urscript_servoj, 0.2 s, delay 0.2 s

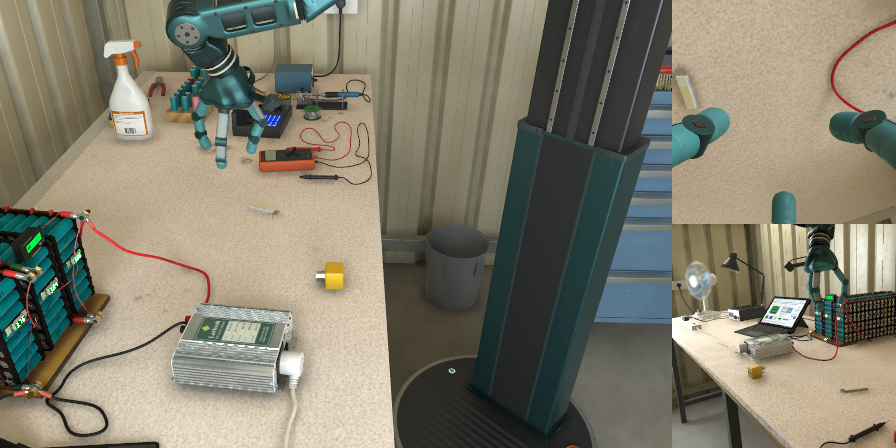R joints 40 77 3 -19 -108 -27, 488 -384 222, 9 -10 -99, 97 -21 11, 75, tips 0 -50 153, 38 22 153, -38 22 153. Torso joints 801. Camera 1026 478 687, -58 -61 -53, -73 69 0
servoj([0.6901, 1.3369, 0.0495, -0.3287, -1.8846, -0.4675])
rq_move(126)
set_thumb([0.000, -0.050, 0.153])
set_index([0.038, 0.022, 0.153])
set_middle([-0.038, 0.022, 0.153])
set_torso([0.801])

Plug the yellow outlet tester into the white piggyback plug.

servoj([0.6898, 1.3366, 0.0504, -0.3295, -1.8852, -0.4675])
rq_move(142)
set_thumb([0.000, -0.040, 0.153])
set_index([0.035, 0.020, 0.153])
set_middle([-0.035, 0.020, 0.153])
